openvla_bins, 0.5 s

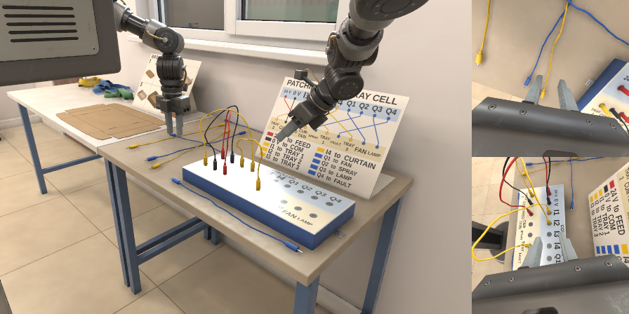R 129 -61 867, -54 55 64, 57 -33 76, 34. L -207 -89 1111, -1 92 40, 85 22 -47, 31. Base. Camera 1208, 1 -92 -40

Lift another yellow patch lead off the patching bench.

128 128 128 128 129 129 82 128 128 128 128 128 128 73 128 128 128
